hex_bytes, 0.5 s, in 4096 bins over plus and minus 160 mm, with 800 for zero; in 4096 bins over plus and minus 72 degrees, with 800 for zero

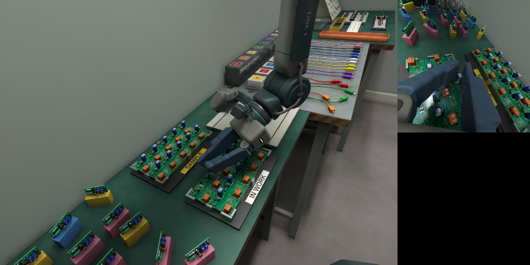R -16 369 384, -77 53 -34, -41 -1 91, 11. Base. Camera 424, -5 59 81, 100 9 0

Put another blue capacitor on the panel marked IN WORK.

7B380284981D7FD7EFFFF800800800
